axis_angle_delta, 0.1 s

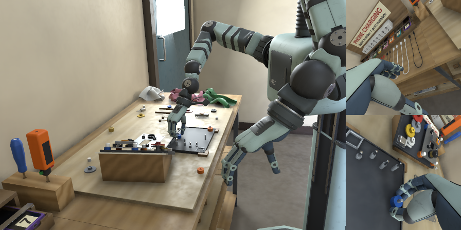R 441 -199 35, -2 -3 -100, 81 59 -3, 23, tips 12 20 105, 20 57 106, 5 55 105, -8 36 47. L 369 410 214, -1 -1 -100, -100 -1 1, 81, tips 13 10 103, 18 -89 104, 3 -89 105, -11 -90 102. Base. Camera 557 897 527, -8 -93 -35, -99 11 -6

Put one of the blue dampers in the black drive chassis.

right position: 0.0 0.0 0.0; gripper: 3.1; thumb: 0.0 -0.2 0.0; index: 0.0 0.3 0.0; middle: 0.0 0.8 0.0; ring: 0.0 -0.2 0.6
left position: 0.0 0.0 0.0
base: 0.0 0.0 0.0
